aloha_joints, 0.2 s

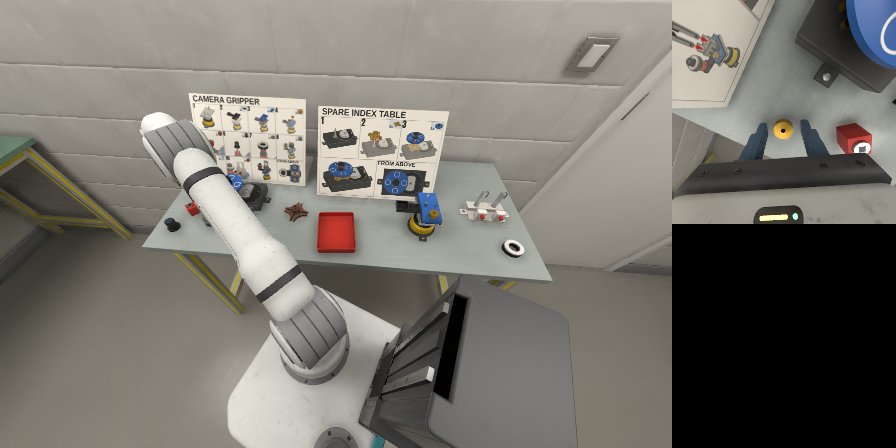R joints 19 57 58 0 65 103, 727 -234 19, 0 0 -100, -85 53 0, 47. Torso joints 407. Base. Head -62 52. Camera -41 84 632, 29 -54 -79, -88 -47 0
[0.337, 0.990, 1.018, -0.003, 1.129, 1.794, 0.42, 0.407, 0.000, 0.000, 0.000, -1.084, 0.906]

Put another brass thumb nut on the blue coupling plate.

[0.337, 0.994, 1.021, -0.003, 1.122, 1.794, 0.43, 0.407, 0.000, 0.000, 0.000, -1.083, 0.906]
